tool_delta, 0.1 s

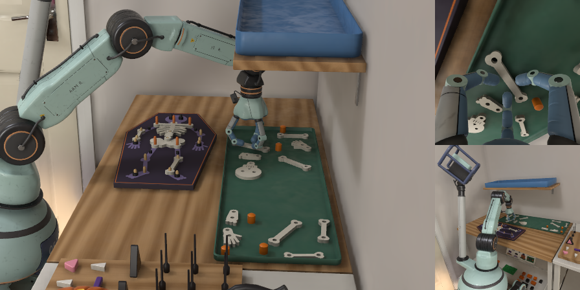R 96 733 1760, 0 100 0, 100 0 0, 31, tips 0 -24 133, 21 12 132, -21 12 132. Base. Camera 745, 0 38 92, 100 -1 0

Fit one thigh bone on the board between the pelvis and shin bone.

R500500510500500500501t500500500i500500500m500500500 B500500500
